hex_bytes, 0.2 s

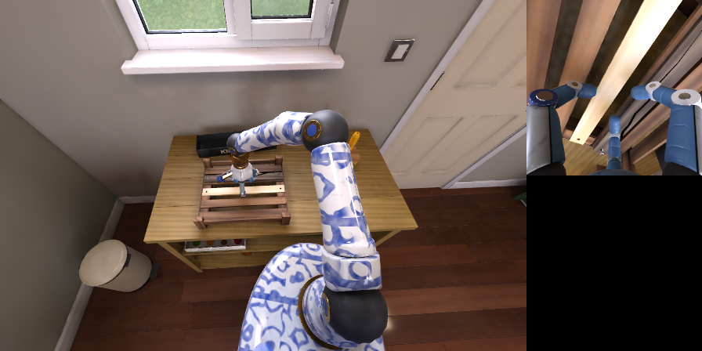R -85 745 474, 0 100 0, -4 0 100, 54, tips 0 -36 137, 29 17 135, -29 17 135. Base. Camera 810, 0 82 58, 100 0 0

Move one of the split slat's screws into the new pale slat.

8008027F48008008009F480080E7F7800800800800800800800800800
